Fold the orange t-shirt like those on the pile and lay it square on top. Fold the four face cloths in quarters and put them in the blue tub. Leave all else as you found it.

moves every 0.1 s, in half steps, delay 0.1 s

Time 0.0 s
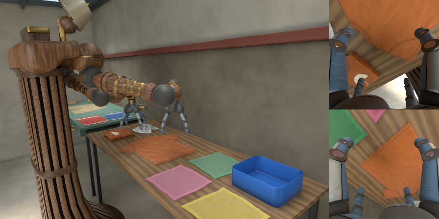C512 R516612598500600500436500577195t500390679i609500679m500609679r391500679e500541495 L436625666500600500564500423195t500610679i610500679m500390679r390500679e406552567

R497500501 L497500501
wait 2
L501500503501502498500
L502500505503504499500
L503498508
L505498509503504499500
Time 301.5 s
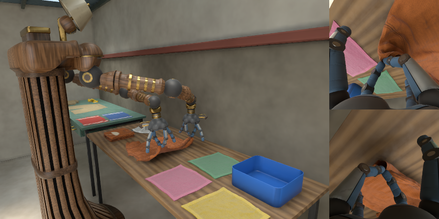C512 R549644645500600500423500437000t500489676i616500677m502504671r375500674e512541553 L493634576513598486432519571000t500510676i615500677m500491675r384500677e424559671

R487500514 L473486532498508499500e484494546
R486500515 L472488535496508498500
R486500515 L471488537496508498500
R485500517 L467490540498508499500
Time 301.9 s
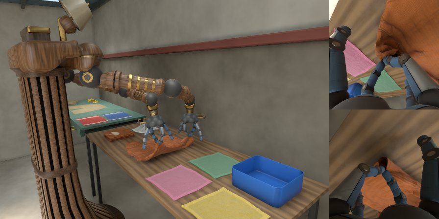C512 R547644647500600500422500437000t500489676i616500677m502504671r375500674e512541555 L488631583514598484437521574000t500510676i615500677m500491675r384500677e421558680

R485500517 L466492543499508497500
R483502516 L465496545496508498500e468502556
R482506518e498500521 L463500544496508498500
R482508518 L463506544498508499500
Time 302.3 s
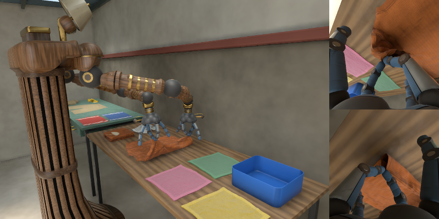C512 R544644651500600500422500437000t500489676i616500677m502504671r375500674e511542558 L481629592515597481442524578000t500510676i615500677m500491675r384500677e414559692

R484510519 L463512544498508499500
R483512516 L463522544496508498500
R484512514 L463528544496508498500
R486512515 L466530541498508499500
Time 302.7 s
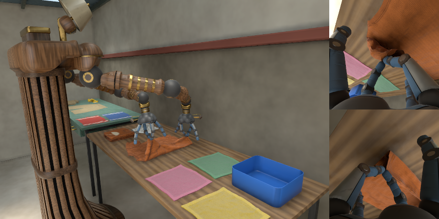C512 R540647655500600500422500437000t500489676i616500677m502504671r375500674e511542561 L473632601515596478447527581000t500510676i615500677m500491675r384500677e405562703

R487512514 L469532536497508501500e463510535
R488514512 L471534533497508501500
R488516510 L472536531498508499500
R488516510 L474540530498506499500
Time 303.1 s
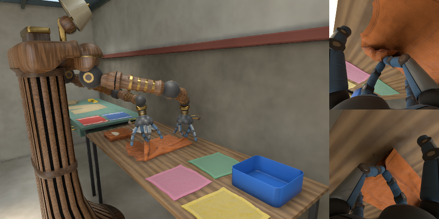C512 R538649658500600500422500437000t500489676i616500677m502504671r375500674e510544564 L467638609514596475452529583000t500510676i615500677m500491675r384500677e396566711

R491514509 L479540525496506498500
R491514509 L481538522496506498500
R492516507 L484534519496504498500
R493516505 L485534517498504499500
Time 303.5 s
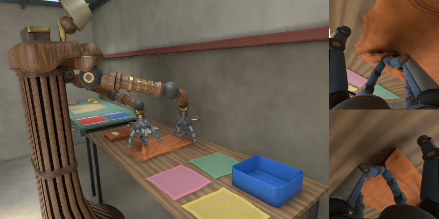C512 R536653660500600500423500437000t500489676i616500677m502504671r375500674e509547566 L462647615514595472457531584000t500510676i615500677m500491675r384500677e387570715

R493514505e497502512 L489530514498504499500
R494512504 L488528510496504498500
R495508502 L491522509
L493512505
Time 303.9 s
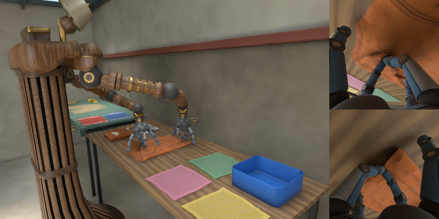C512 R535656661500600500422500437000t500489676i616500677m502504671r375500674e508548568 L460653618514594469460534585000t500510676i615500677m500491675r384500677e382574717

R497502501
L498502499
hold
hold
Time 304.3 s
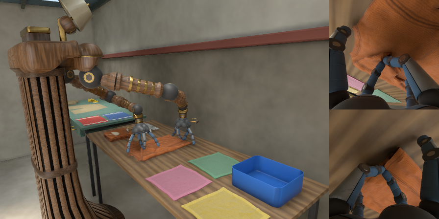C512 R535657662500600500423500437000t500489676i616500677m502504671r375500674e508548569 L459655619514594469460534585000t500510676i615500677m500491675r384500677e381575717

R500498500r494500496 L496500503503500499500i501500500e505490503
Rt500510494i508500496m498493496 L496500505504500500500t500491494i508500496m500514491r492500496
Rt500500499i517500491m498505503r488500492 L496500505504500502500t500501499i520500489m500501499r480500489
R499500502t500493502i523500486m498514507r481500486 L494500504505500503500t500508502i524500486m500492503r478500487
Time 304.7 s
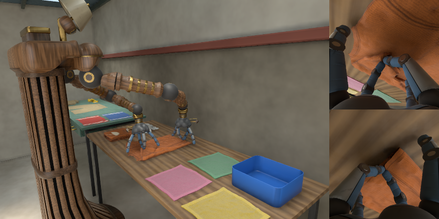C512 R535656662500600500423500437000t500489677i619500675m502504672r374500673e508548569 L459655619514595471460532586000t500510676i619500675m500491675r381500675e382573718

R499498502t500488502i518500489m499519507 L494500504505500503500t500512503i521500486m500486504r479500486
R500498500t500492503i514500490m500512505r490500492 L494500504505500503500t500509503i514500489m500488504r486500489
Rt500492501i510500492m500510502r495500496 L493500505505500503500t500508501m500490502
R500500500t500497501m500504501r496500496 L493500505505500503500t500502500m500496501
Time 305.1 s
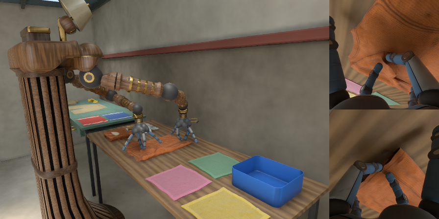C512 R535656662500600500423500437021t500480679i641500662m500520678r358500661e508548569 L458655621512596474459528587022t500521679i643500660m500480678r357500660e383572717

R499498502t500494500m500506500 L496500505505500503500t500505500m500494500r498500498
R499496502i501500499r496500497 L496498505
R496484503500506500500r495500496 L493494505504502502500
R494472504500512500500r496500496 L489488508506502501500
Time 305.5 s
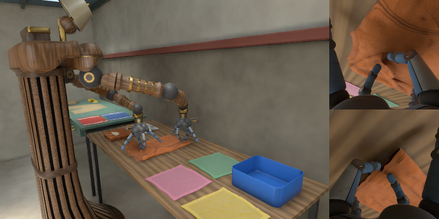C512 R536656662500600500422500437032t500474679i646500657m500525678r356500660e508548569 L457654622510597477459525588032t500526679i646500657m500474679r354500657e385570717

R493462505500516500500r499500499 L488482510506504501500
R492462507500518500500r499500499 L489480513505504503500
R491472509500522500500 L489480514507504504500
R489484513500524500500e499490511 L486480515507504504500
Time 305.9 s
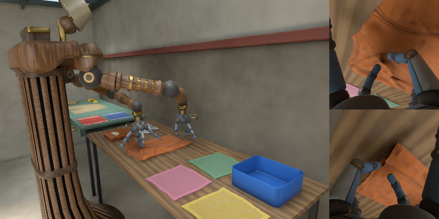C512 R534648664500600500415500448033t500473679i646500658m500526679r356500659e509545568 L455650625509598482461520590034t500527679i646500657m500473679r354500657e386567719

R484490514500526500500r498500498e498492517 L484482519508504502500
R482492518500528500500 L483486521508504502500
R479494521500530500500 L480492523507506504500
R478494523500530500500 L479494525507506504500
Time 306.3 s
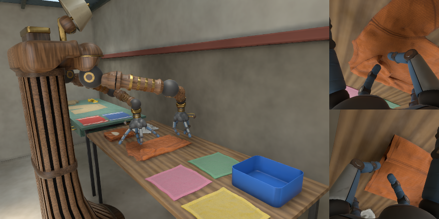C512 R531646667500600500406500467033t500473679i646500658m500526679r356500659e509543570 L451647629506599487463514592034t500527679i646500657m500473679r354500657e386562721

R474494525500532500500 L477494529505506503500
R473494529500532500500 L475494532505506503500e489478519
R471496533500534500500r497500497e491498531 L473494533505506503500
R471496533500534500500 L473494533505506503500
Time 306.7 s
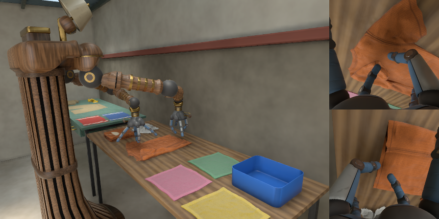C512 R526644673500600500400500491033t500473679i646500658m500526679r356500660e508544575 L446645636504600491468510594034t500527679i646500657m500473679r354500657e384558724

R468496533500534500500 L472496535505508503500
R468498533500536500500 L472498535507508504500
R468498533501536498500 L474498536508506502500
R469498532501534498500 L472498535506506501500
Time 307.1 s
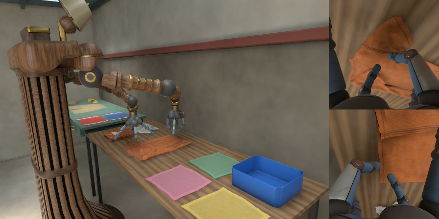C512 R520644681500600500402500518033t500473679i646500658m500526679r356500660e505544581 L440644644502600495473505596034t500527679i646500657m500473679r354500657e379554729

R469498532500532500500e488500534 L473500533505506503500
R472500531500532500500e487498536 L475500532505506503500
R473502529500532500500 L475502532504506502500
R473504527500532500500 L476504531502504501500
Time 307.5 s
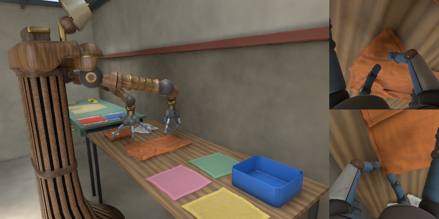C512 R514644688500600500410500543033t500473679i646500658m500526679r356500660e503544588 L435644651501600499477501597034t500527679i646500657m500473679r354500657e375551733

R473508527500530500500 L480508528502504501500
R476512526500528500500 L481510526e480486515
R478514523500526500500 L481512524502502501500e477490515
R480514519501524498500 L482512523500504500500
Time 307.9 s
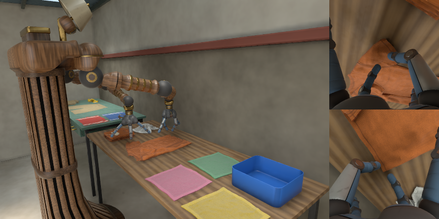C512 R508645694500600499422500562033t500473679i646500658m500526679r356500660e500546594 L430646658500600500480500598034t500527679i646500657m500473679r354500657e369549736

R478514518501522498500 L484512519
R480512517500520500500 L486512520500502500500
R486510515500518500500 L488512516
R488510512502514501500 L491508514
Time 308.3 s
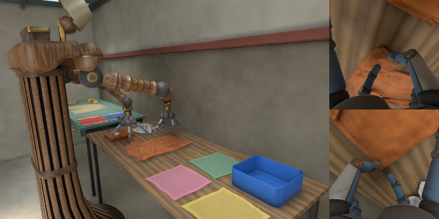C512 R504648698500600499433501574033t500473679i646500658m500526679r356500660e496549598 L427648662500600500482500598034t500527679i646500657m500473679r354500657e363549738

L495504506
R496502500500502500500 L497502501502502501500
hold
L499502497500500500500
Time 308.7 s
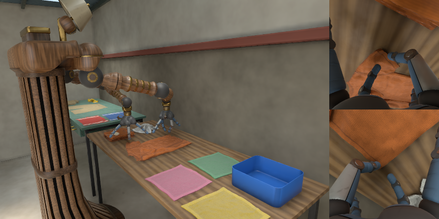C512 R503649699500600499437500578033t500473679i646500658m500526679r356500660e495550600 L426649664500600500483500599034t500527679i646500657m500473679r354500657e361548739

hold
hold
R501500498 L499500497
hold
R499500497 L499500497
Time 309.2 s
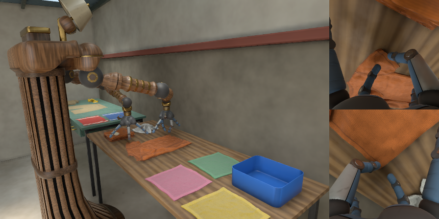C512 R503649699500600499437500577033t500473679i646500658m500526679r356500660e495550600 L426649664500600500483500598034t500527679i646500657m500473679r354500657e362549739

Re500492504
hold
hold
R498508499 L501510498
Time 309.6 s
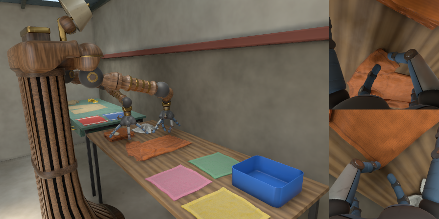C512 R503649699500600499437500577033t500473679i646500658m500526679r356500660e495548600 L426649664500600500483500598034t500527679i646500657m500473679r354500657e362549739

R498518499501500498500 L501518498
R496526500499500497500 L498526499498500499500
R496530500 L498530499
R496532500498500499500 L499532502498500499500
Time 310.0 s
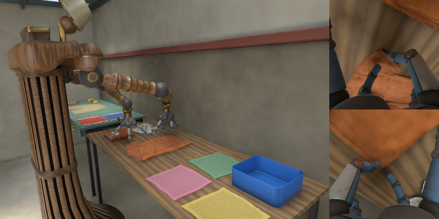C512 R503653699501600499437501577033t500473679i646500658m500526679r356500660e494550601 L427652664500600499483501598034t500527679i646500657m500473679r354500657e361551739

R496530498497500496500 L500532500498500499500
R496526500 L498528499498500499500
R496520500t500502500m500498500r498500498 L498522499498500499500t500497500m500502500
R499512497t500504498i499500501m500495498 L501512498t500497499i499500501m500504499r501500501
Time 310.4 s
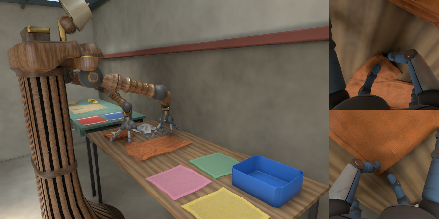C512 R502659700502600497437503577033t500473679i646500658m500526679r356500660e491554604 L427659664501600498483502598034t500527679i646500657m500473679r354500657e360555738

R503506495498500499500t500508496i493500506m500489495r502500501 L501506494t500493497i496500504m500511495r504500504
R503506495t500513493m500481490r504500504 Lt500487493i493500506m500519490r507500506
R503504495t500512494i492500506m500482490r508500506 L501504494498500499500t500487494i492500506m500519490r508500506
R503500495t500511494i492500506m500484490r507500505 L499502493t500487493i492500506m500519489r508500506
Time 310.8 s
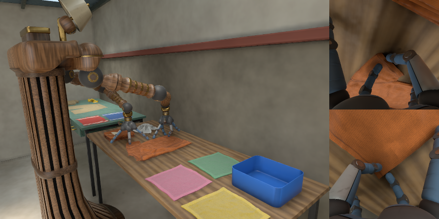C512 R503661699502600496437504577015t500481675i641500662m500516674r361500664e491555604 L427660663501600497483503598017t500519675i643500660m500483674r357500660e360556737

R503498495t500508496i492500506m500489494r508500505 L499500493i492500506r508500506
R501498494t500507497i492500505r508500505 L499500493t500493496i492500505m500510494r508500505
R503500495498500499500i492500505r508500505 L501500494497500501500i492500505r508500505
R503500495t500509496i492500505m500489494r508500505 Lt500492496i492500505m500511494r508500505
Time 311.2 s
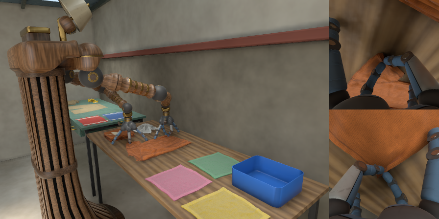C512 R503661698502600496437504577000t500487673i632500668m500507670r370500670e491555603 L427661662501600497483504598000t500512672i633500667m500493669r367500667e360556737

R500500496499500497500t500511495i492500505m500488494r508500504 L500500496t500490495i492500505m500511494r508500505
R503500495t500512494i491500505m500487493 L499500493498500499500t500489495i492500505m500512494r508500505
R503500495498500499500t500513493m500486492r504500502 Lt500488494i491500504m500513493r509500504e502496501
R500500496498500499500i495500502m500485491r505500502 L500502496i493500504m500514492r508500504
